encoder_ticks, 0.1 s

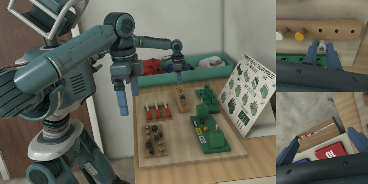R joints 129 57 -100 108 -63 105 -127, 383 -260 410, 0 0 -100, 0 100 0, 110. L joints 73 79 -85 71 91 -77 -5, 415 594 127, 1 1 -100, -6 100 1, 21. Torso joints 424. Base. Camera 610 -943 735, -26 88 -39, 97 23 -12
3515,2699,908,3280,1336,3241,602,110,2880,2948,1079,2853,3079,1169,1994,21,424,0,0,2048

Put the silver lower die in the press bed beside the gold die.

3515,2699,908,3281,1335,3240,602,110,2934,2919,1043,2925,3067,1143,2016,0,424,0,0,2048
